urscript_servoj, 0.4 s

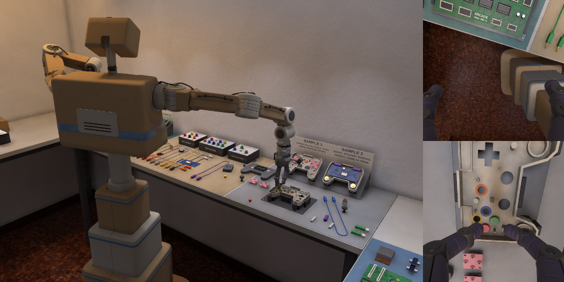R joints 90 94 -112 67 -69 9 -98, 179 -699 66, 0 0 -100, -95 30 0, 25, tips 0 -21 146, 0 21 147. L joints 127 47 -125 127 -70 15 -105, 316 313 202, 0 0 -100, 0 -100 0, 126, tips 0 75 146, 0 -74 147. Torso joints 586. Base. Camera -1263 -894 793, 88 32 -35, 34 -94 0
servoj([1.5677, 1.6332, -1.9566, 1.1608, -1.1996, 0.1539, -1.7114]) # right
rq_move(204) # right
set_thumb([0.000, -0.021, 0.146]) # right
set_index([0.000, 0.021, 0.147]) # right
servoj([2.2102, 0.8258, -2.1799, 2.2164, -1.2280, 0.2594, -1.8353]) # left
rq_move(0) # left
set_thumb([0.000, 0.075, 0.146]) # left
set_index([0.000, -0.074, 0.147]) # left
set_torso([0.586])
set_base([0.000, 0.000, 0.0000])

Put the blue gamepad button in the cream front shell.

servoj([1.5846, 1.5096, -1.8786, 1.3698, -1.2713, 0.0561, -1.2588]) # right
rq_move(200) # right
set_thumb([0.000, -0.022, 0.146]) # right
set_index([0.000, 0.022, 0.147]) # right
servoj([2.2096, 0.8253, -2.1800, 2.2150, -1.2278, 0.2596, -1.8361]) # left
set_base([0.000, 0.000, 0.0004])
